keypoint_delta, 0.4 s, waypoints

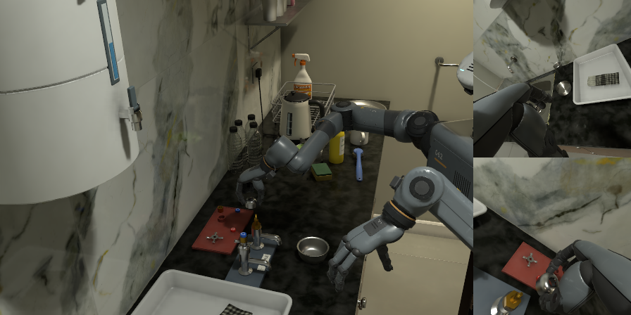R 1 866 1373, 0 100 0, -91 -1 42, 20, tips 16 21 123, 26 69 125, 6 44 64, -13 42 57. L 219 687 801, 0 100 0, 98 0 19, 96, tips 17 13 122, 29 -106 123, 6 -107 125, -18 -107 121. Base. Camera 1895, -2 46 89, 100 5 0

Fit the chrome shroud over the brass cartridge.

R516524462488500509512500491t502510498i499491497m500501499r500501499 L500500501 B500500500
